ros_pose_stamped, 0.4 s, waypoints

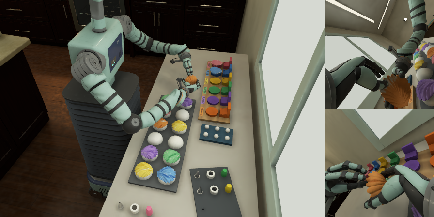R 462 116 980, -28 95 -10, 94 26 -21, 72, tips 13 -3 105, 17 82 106, 3 82 105. L 455 122 1021, 38 -69 -62, -14 62 -77, 17, tips 13 -25 105, 18 -54 106, 3 -55 105. Base. Camera 560 -1071 1811, -16 73 -66, 98 21 -1
right_pose: {position: {x: 0.4616, y: 0.1164, z: 0.9797}, orientation: {x: -0.504, y: -0.542, z: -0.342, w: 0.579}}
right_gripper: {position: 0.0722}
right_thumb: {thumb_x: 0.0131, thumb_y: -0.0028, thumb_z: 0.1046}
right_index: {index_x: 0.0174, index_y: 0.0821, index_z: 0.1055}
right_middle: {middle_x: 0.0031, middle_y: 0.0819, middle_z: 0.1050}
left_pose: {position: {x: 0.4547, y: 0.1222, z: 1.0214}, orientation: {x: -0.145, y: 0.887, z: -0.413, w: 0.146}}
left_gripper: {position: 0.0174}
left_thumb: {thumb_x: 0.0127, thumb_y: -0.0245, thumb_z: 0.1048}
left_index: {index_x: 0.0178, index_y: -0.0535, index_z: 0.1059}
left_middle: {middle_x: 0.0032, middle_y: -0.0555, middle_z: 0.1053}
base: {forward: 0.0000, left: 0.0000, turn_left: 0.000}

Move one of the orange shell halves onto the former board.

right_pose: {position: {x: 0.4617, y: 0.1163, z: 0.9798}, orientation: {x: -0.504, y: -0.542, z: -0.342, w: 0.579}}
right_gripper: {position: 0.0570}
right_thumb: {thumb_x: 0.0129, thumb_y: 0.0014, thumb_z: 0.1050}
right_index: {index_x: 0.0171, index_y: 0.0781, index_z: 0.1063}
right_middle: {middle_x: 0.0032, middle_y: 0.0818, middle_z: 0.1050}
left_pose: {position: {x: 0.4578, y: 0.1157, z: 1.0151}, orientation: {x: -0.145, y: 0.887, z: -0.413, w: 0.148}}
left_gripper: {position: 0.0006}
left_thumb: {thumb_x: 0.0127, thumb_y: -0.0333, thumb_z: 0.1049}
left_index: {index_x: 0.0178, index_y: -0.0425, index_z: 0.1060}
left_middle: {middle_x: 0.0032, middle_y: -0.0474, middle_z: 0.1054}
